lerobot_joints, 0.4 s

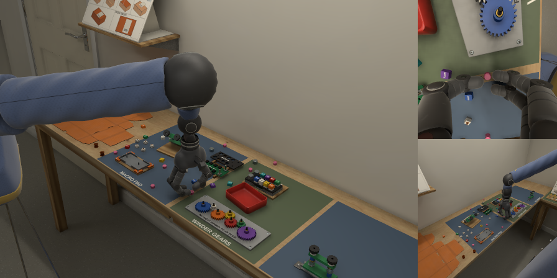R joints 106 34 -124 113 -62 2 -19, 687 -178 809, 0 0 -100, -100 -9 0, 14, tips 0 -18 158, 15 18 160, -15 18 160. Torso joints 647. Base. Camera 224 -1321 1699, 37 79 -49, 91 -42 1
{"j1.pos": 106.3, "j2.pos": 34.3, "j3.pos": -124.2, "j4.pos": 113.3, "j5.pos": -62.2, "j6.pos": 2.5, "j7.pos": -19.3, "grip.pos": 9, "thumb_x.pos": 0.0, "thumb_y.pos": -18.5, "thumb_z.pos": 158.4, "index_x.pos": 15.2, "index_y.pos": 18.0, "index_z.pos": 160.0, "middle_x.pos": -15.2, "middle_y.pos": 17.8, "middle_z.pos": 160.0, "t1.pos": 647.4, "forward.pos": 0.0, "left.pos": 0.0, "turn_left.pos": 0.0}

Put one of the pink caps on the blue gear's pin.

{"j1.pos": 105.9, "j2.pos": 34.3, "j3.pos": -124.3, "j4.pos": 113.2, "j5.pos": -62.0, "j6.pos": 2.0, "j7.pos": -19.5, "grip.pos": 4, "thumb_x.pos": 0.0, "thumb_y.pos": -17.8, "thumb_z.pos": 158.7, "index_x.pos": 15.2, "index_y.pos": 15.8, "index_z.pos": 160.1, "middle_x.pos": -15.2, "middle_y.pos": 9.3, "middle_z.pos": 160.0, "t1.pos": 647.4, "forward.pos": 0.0, "left.pos": -0.1, "turn_left.pos": 0.0}
